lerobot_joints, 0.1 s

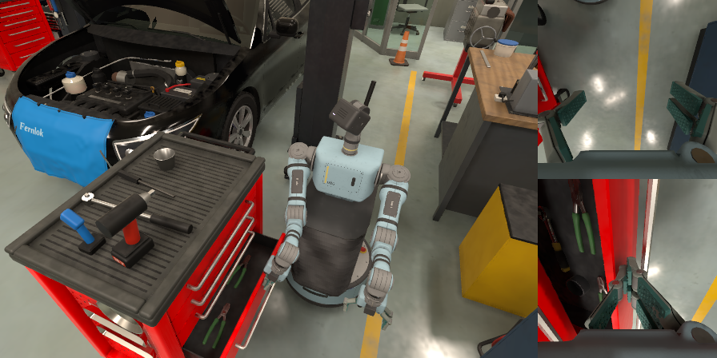R joints 59 -16 51 -29 -110 3, 539 -160 604, 6 -32 -94, 0 95 -32, 0. L joints 70 0 45 0 -115 0, 553 213 653, 0 0 -100, 0 100 0, 120. Torso joints 13. Camera 1159 96 1707, -71 -29 -64, -39 92 1
{"right_j1.pos": 59.1, "right_j2.pos": -15.8, "right_j3.pos": 51.4, "right_j4.pos": -29.1, "right_j5.pos": -109.9, "right_j6.pos": 2.9, "right_grip.pos": 0, "left_j1.pos": 70.0, "left_j2.pos": 0.0, "left_j3.pos": 45.2, "left_j4.pos": 0.0, "left_j5.pos": -115.3, "left_j6.pos": -0.1, "left_grip.pos": 100, "t1.pos": 13.2}

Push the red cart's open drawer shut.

{"right_j1.pos": 57.8, "right_j2.pos": -15.5, "right_j3.pos": 47.0, "right_j4.pos": -44.3, "right_j5.pos": -105.9, "right_j6.pos": -0.1, "right_grip.pos": 0, "left_j1.pos": 69.9, "left_j2.pos": 0.0, "left_j3.pos": 45.3, "left_j4.pos": -0.1, "left_j5.pos": -115.3, "left_j6.pos": -0.1, "left_grip.pos": 100, "t1.pos": 13.3}
